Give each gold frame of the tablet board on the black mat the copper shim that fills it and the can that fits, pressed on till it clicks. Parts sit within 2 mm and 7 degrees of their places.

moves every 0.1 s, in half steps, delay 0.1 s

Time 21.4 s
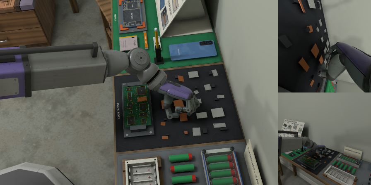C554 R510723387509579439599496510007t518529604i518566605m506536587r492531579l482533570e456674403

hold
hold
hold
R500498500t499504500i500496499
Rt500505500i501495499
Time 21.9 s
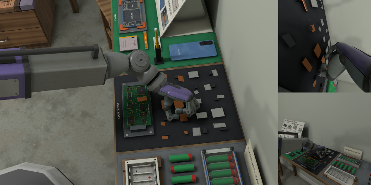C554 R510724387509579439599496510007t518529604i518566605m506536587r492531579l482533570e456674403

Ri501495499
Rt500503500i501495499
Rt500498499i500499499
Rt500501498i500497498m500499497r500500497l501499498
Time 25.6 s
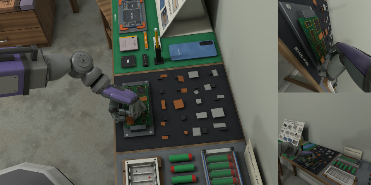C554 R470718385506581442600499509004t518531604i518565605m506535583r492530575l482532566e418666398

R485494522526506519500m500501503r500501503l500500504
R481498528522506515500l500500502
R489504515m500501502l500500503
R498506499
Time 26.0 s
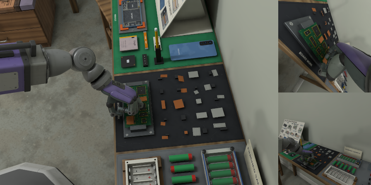C554 R466719389495589454599509506005t518531604i518565605m507536586r492531578l482532569e420661397

hold
R500500494
R499498491
R497496491
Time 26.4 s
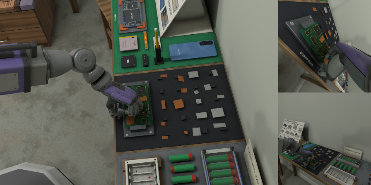C554 R466719389495589454599509506005t518531604i518565605m507536587r492531578l482532571e420662397

R494492494
R485492489
R476496478
R479502474
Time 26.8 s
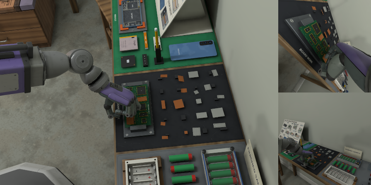C554 R463718386495589454599509506005t518531604i518565605m507536587r492531578l482532571e417661394

R490506484
R501504496
R506502500
R508500500
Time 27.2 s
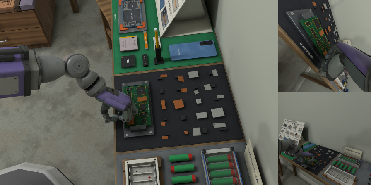C554 R463719384495589454599509506005t518531604i518565605m507536587r492531578l482532571e416661393

R508500500
R506498500
hold
hold
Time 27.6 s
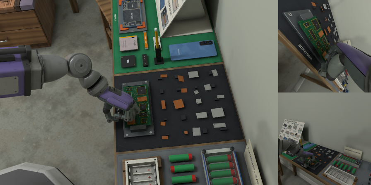C554 R464719384495589454599509506004t518531604i518564605m507536587r492531578l482532571e418661393

hold
R499492497t499497500i499504501
R503486499500498500500t499493502i499507501
R513484504500488500500t499494501i499506500
R524484510499478497500t500497499
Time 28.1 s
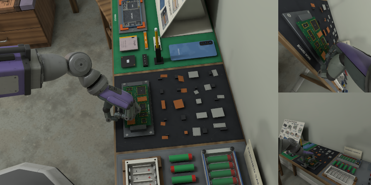C554 R465717384496589454599509508012t517526605i517569606m507536587r492531578l482532571e418660393

R529488509497470497500
R529494507497466497500
R527498506497464495500
R525498506497464495500
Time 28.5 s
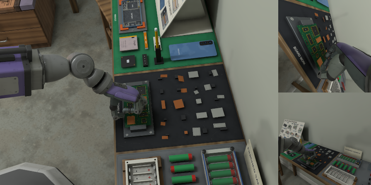C554 R472715387510587453594507533014t517525604i517571605m507536587r492531578l482532571e420659390

R523498507499464496500
R525500508499462496500
R529500509499462496500
R533500508499462496500
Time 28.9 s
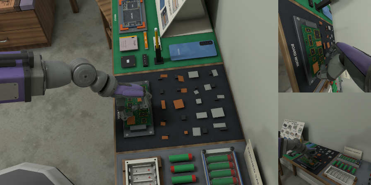C554 R478715389525586456582505557014t517525604i517571605m507536587r492531578l482532571e422660385

R532498510499464496500
R533498508498464493500
R532498510500462494500
R535500509499462496500
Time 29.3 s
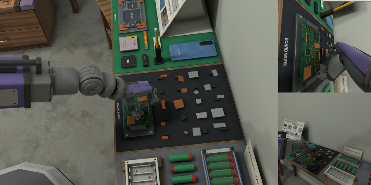C554 R486715392539585464564503577014t517525604i517571605m507536587r492531578l482532571e428661381

R534500511499462496500
R532498510502462494500
R532498510502462494500
R534498511502462494500
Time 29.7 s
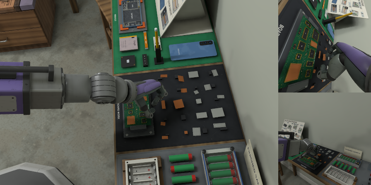C554 R493715394549583475544501590014t517525604i517571605m507536587r492531578l482532571e434663377

R534498513502462494500
R534498511502464494500
R534498511502464494500
R532498510504464495500
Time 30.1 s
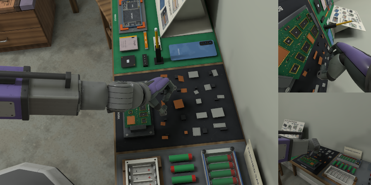C554 R501715398557581490518499598014t517525604i517571605m507536587r492531578l482532571e445664372

R532500510504462495500
R531502508503462497500
R525506506503464497500
R517508505503466497500
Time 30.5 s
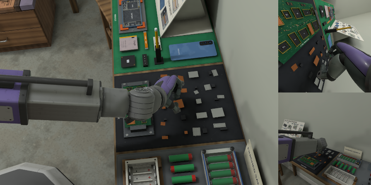C554 R508716401560579511487497599014t517525604i517571605m507536587r492531578l482532571e461667367

R508508502503478497500
R503504499
R498502499
hold
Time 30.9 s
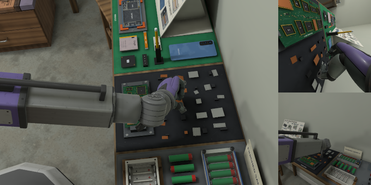C554 R510717401560578517477496597014t517525604i517571605m507536587r492531578l482532571e465669365

hold
hold
R498510499
R498520499
R500524500
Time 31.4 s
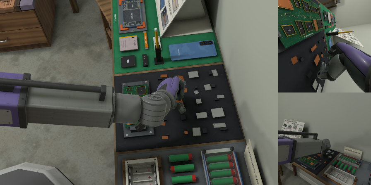C554 R509719402560578517477496597014t517525604i517571605m507536587r492531578l482532571e465671365

R501522498
R499516497
R499510497
hold
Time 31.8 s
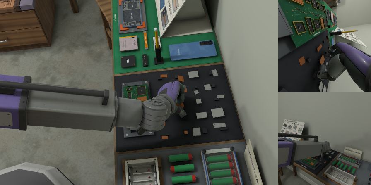C554 R509723402560578517477496597014t517525604i517571605m507536587r492531578l482532571e465675365

hold
R498498499
hold
Rt500502500i500498500
Rt500505500i500495500
hold
Ri501495500
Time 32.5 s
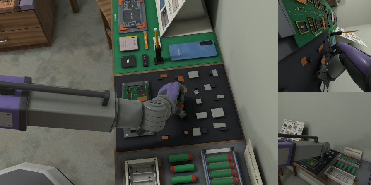C554 R509724402560578517477496597010t517528604i517568605m507536587r492531578l482532571e465675365

Rt500501500i501495499
Rt500499500i500498499m500500499r500500499
Rt500501499i500497498m500499496r500499496l501500497
Rm500498496l502499496
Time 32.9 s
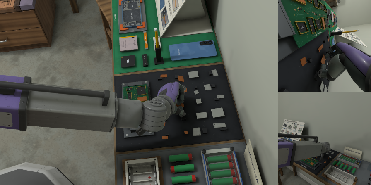C554 R509724402560578517477496597009t517527604i518566605m507536586r492531578l482532570e465675365

R498494499t501504499i501496499m500498496r500499496
R498492499m500498496r500499496l501499496
R498488499t500503499m500498496r500499496
R496476501500502500500i500497498m500499496r500499496
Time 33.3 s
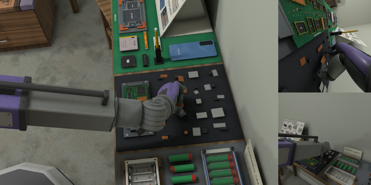C554 R509723402560578517477496597007t518528604i518566606m507534581r492530573l483531565e465674365

R491462503r500500497
R474462511500504500500m500501499
R453470517500506500500t500502499
R432482525500508500500
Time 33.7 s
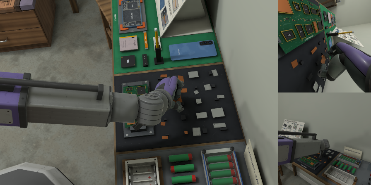C554 R507717403560578516479496598007t518528604i518567605m507533578r492530571l483530563e462669366

R419492531500508500500
R411500535500506500500
R414502534500506500500
R431506527499506502500
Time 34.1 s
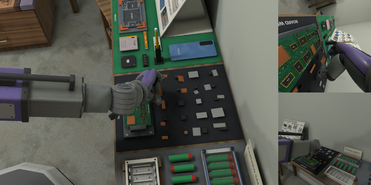C554 R489715410561578512485496599007t518528604i518567605m507534578r492530571l483530563e439666374

R452510519499506502500
R477512507
R491514501
R498510499
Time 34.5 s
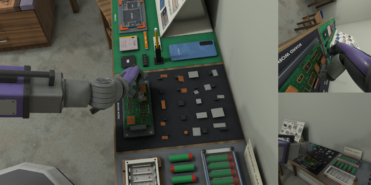C554 R480718413561579510489497599007t518528604i518567605m507534578r492530571l483530563e433668376

R500506500
hold
R501500498
hold
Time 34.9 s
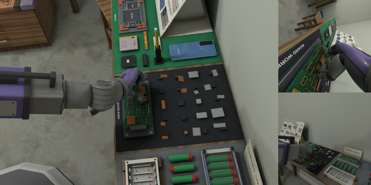C554 R480719413561579510489497599007t517528604i518567605m507534578r492530571l483530563e433668377

hold
R501496498
hold
R501496498
R501498498500502500500
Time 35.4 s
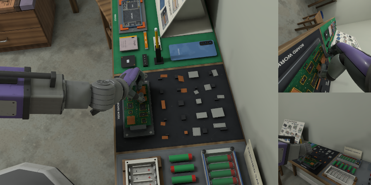C554 R480719413561579510489497599007t518528604i518567605m507534578r492530571l483530563e433668376

hold
R500502500
hold
hold
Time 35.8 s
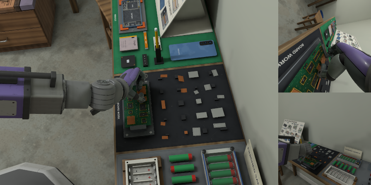C554 R480719413561579509489497599007t517528604i518567605m507534578r492530571l483530563e433668377

hold
Rt500501499i500498499r500500499
Rt500500499i500501500r500500499
Rt500499500r499500500
Ri500501500r499500500
Rt500498500i500502500m500501503r500501503l500500502
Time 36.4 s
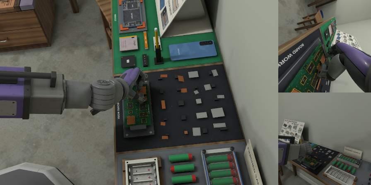C554 R480719413561579509489497599008t517528604i518568605m507534578r492530571l483530563e433668377

Rm500501504
R498496499497500503500t500499500r500501503l500501502
R500492500490502512500m500501503r499501503l500502504
R492490491485506521500m500501504
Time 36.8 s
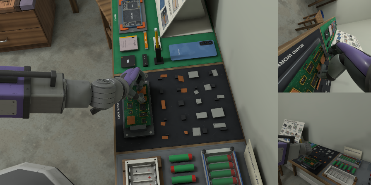C554 R480718413558581506490500599011t518526604i518569605m507535582r492531575l482531566e434666378

R474492475481508526500m500501504r500500502
R470498474485506521500r500500501l500501502
R484504484493504510500r500500501
R497504495m499501501l500500502
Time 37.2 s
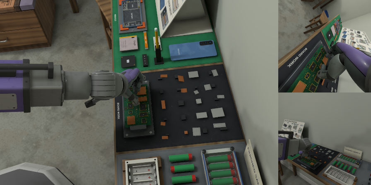C554 R476718409547588496494508599012t518526604i518569605m507536586r491531578l482532569e434662379

R503502499
R504500499
R506498500
R505496497
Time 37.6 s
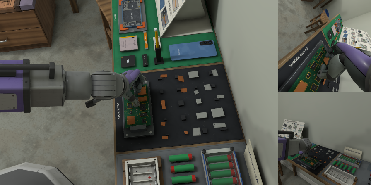C554 R476719409546589495494508599012t518526604i518569605m506536586r491531578l482532570e435662379

R502494492
R508492482
R523494467
R525500468
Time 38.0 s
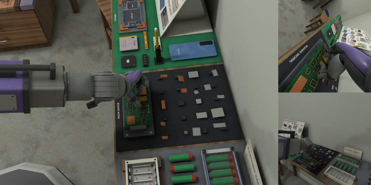C554 R478718406546589495494508599012t518526604i518569605m506536586r491531578l482532570e436662377

R513506485
R502506501
R498502506
R498498508
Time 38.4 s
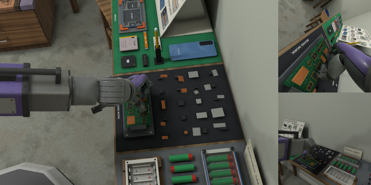C554 R481719404546589495494508599012t518526604i518569605m506536586r491531578l482532570e439662375

R498498508
hold
hold
hold
R498492499t500498500i499502500
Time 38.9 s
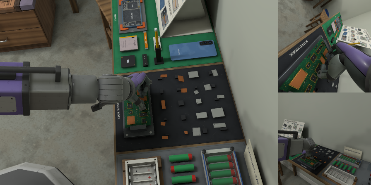C554 R481719405546589495494508599012t518526604i518569605m506536586r491531578l482532570e439662376

R503486499i499503500
R525484493507496492500i499502500
R550486486512494483500
R571496480518494476500
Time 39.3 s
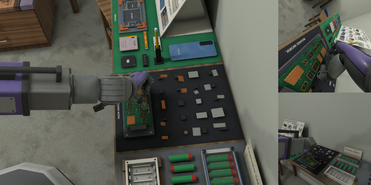C554 R486716404551586500492505600015t518524604i517572605m506537587r491531578l482532570e442662373

R578504478520494475500
R551506485514496483500
R517504493
R500502500
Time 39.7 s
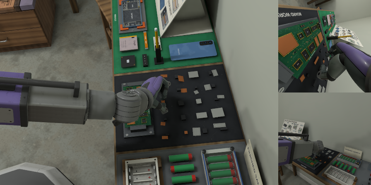C554 R497717402561579510489496599015t518524604i517572605m506537587r491531578l482532570e449668367

hold
hold
hold
R498510499
R499522497
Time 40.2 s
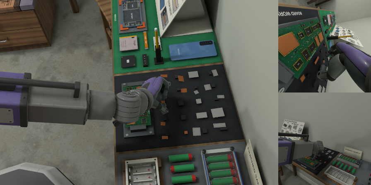C554 R497717402561579510489496599015t518524604i517572605m506537587r491531578l482532570e449669368

R499524497
R498520499501500498500
R498516499
R498510499
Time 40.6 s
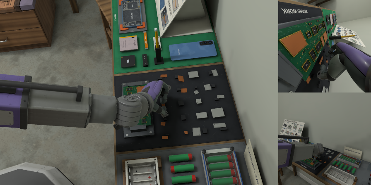C554 R497723402561578510489496599015t518524604i517572605m506537587r491531578l482532570e449673367

R501504498
hold
hold
R498498499
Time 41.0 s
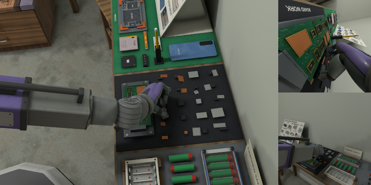C554 R497724402561578510489496599015t518524604i517572605m506537587r491531578l482532570e449674367

Rt500502500i500498500
Rt500505500i501495500
hold
Ri501495500
Rt500502500i500495499
Rt500498500i500499500
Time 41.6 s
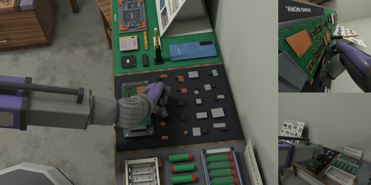C554 R497724402561578510489496599009t517528604i518567606m506536587r491531578l482532570e449674367

Rt500501499i500497498m501499498r500499497l501500498
Rm501498496r500499496l501499496
Rt500503499i500496498m500498496r500499496
R498496499m500498496r500499496l501499496
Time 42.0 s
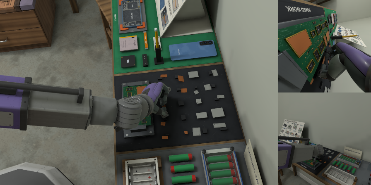C554 R497724402561578510489496599008t517528604i518566605m507535584r491531576l482531567e449674367

Rm500498496r500499496l501500497
R498492499m500499496r500499496l501500497
R498488499m500499496r500499496l501500498
R496476499
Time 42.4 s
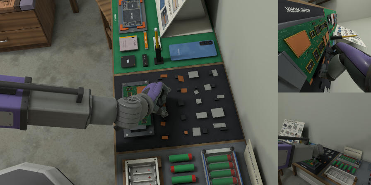C554 R497723402561578510489496599007t517528604i518566605m507533579r492529572l483531563e449672367

R491464501m500500497r500500497
R475462505
R458470508
R440484512
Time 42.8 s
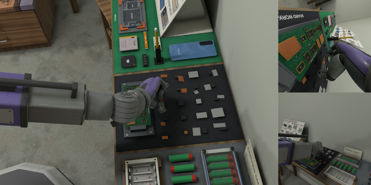C554 R495717402561578510489496599007t517528604i518566605m507533576r492529570l483531562e447668368

R426494517
R421500517
R423502518499498502500
R440506512
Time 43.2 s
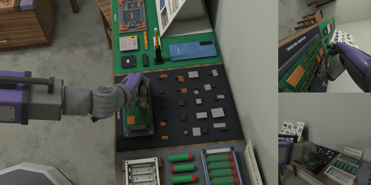C554 R480715406562578510489496599007t517528604i518566605m507533575r492529570l483531561e432665370

R458510508
R478514504500500500500
R491514501
R498510499
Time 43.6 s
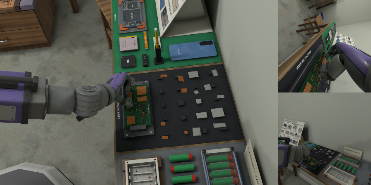C554 R470718408561579510489497599007t517528604i518566605m507533575r492529570l483531561e423667372

R501506498
hold
hold
hold
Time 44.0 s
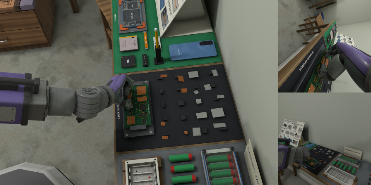C554 R470719408561579510489497599007t517528604i518567605m507533575r492529570l483531561e423668372

Rt500501499i500498499
Rt500500499i500501500r499500500
Rt500499500r499500500
Ri500501500r501500500
Rt500498500i500502500m500501503r500501503l500500502
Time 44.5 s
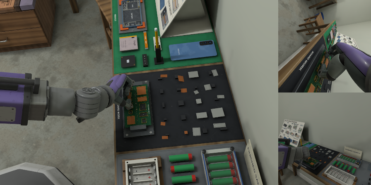C554 R470719408561579510489497599007t517528604i518567605m507533575r491529570l483531562e424668372

Rm500502508l499501504
R500496500496502505500t500499500m500502508r499502504l499501505
R500492500489504513500m500502507r500501503
R496490492485506521500m500501503r500501503
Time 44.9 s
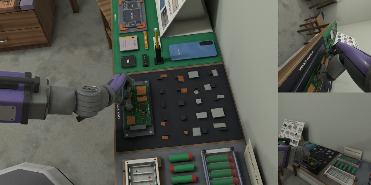C554 R470719408559581507490498599011t517526604i518569605m507535583r491531574l482531566e424667372

R488494477481506526500m500501503l500501502
R487498475485506521500r500500502l500501504
R495504484493504510500
Rl500500502
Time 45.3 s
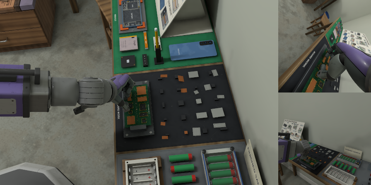C554 R468718404546589496493508599012t517526604i518569605m507536587r491531578l482532569e427661374

R503502499
R504500501
R506500500
R505496497
